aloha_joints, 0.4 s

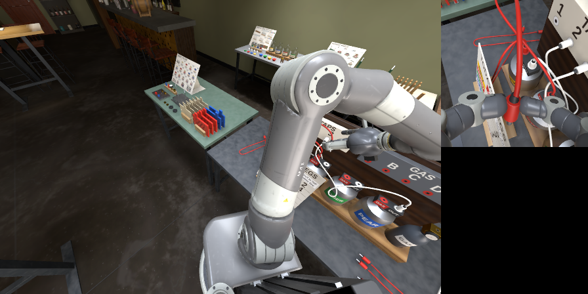R joints 8 29 -86 115 34 106 -64, 330 -403 1190, 64 9 -76, 10 -99 -4, 11, tips 0 -19 157, 30 94 176, 0 15 159, -30 94 176. Torso joints 804. Base. Camera 15 142 1668, 62 -12 -77, -19 -98 0
[0.140, 0.505, -1.498, 2.005, 0.601, 1.842, -1.118, 0.07, 0.000, -0.019, 0.157, 0.030, 0.094, 0.176, 0.000, 0.015, 0.159, -0.030, 0.094, 0.176, 0.804, 0.000, 0.000, 0.000]

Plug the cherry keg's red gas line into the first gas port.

[0.325, 0.580, -1.466, 2.198, 1.006, 1.764, -1.207, 0.00, 0.000, -0.005, 0.150, 0.030, 0.095, 0.176, 0.000, -0.008, 0.146, -0.030, 0.094, 0.176, 0.804, 0.000, 0.000, 0.000]
